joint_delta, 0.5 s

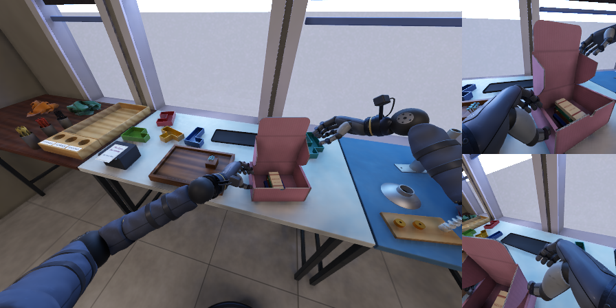R joints 61 55 -43 77 100 -60 20, 646 -290 214, -2 71 -71, 100 6 3, 44, tips 15 17 124, 20 75 125, 4 76 125, -13 77 121, -28 79 109. L joints 37 29 -56 113 14 -47 77, 539 -40 86, 21 -66 -72, -95 5 -32, 43, tips 15 -18 124, 21 -74 125, 4 -77 125, -13 -77 121, -27 -79 109. Torso joints 616. Base. Head 4 41. Camera 133 6 556, 76 5 -65, 6 -100 0

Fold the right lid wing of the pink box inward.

R676416336640164377712499t500501500i500500500m500500500r500501500l500501500 L500496496492504494501496t503498500i499505500m500500500r500500500l500500500 B500500500 E500500
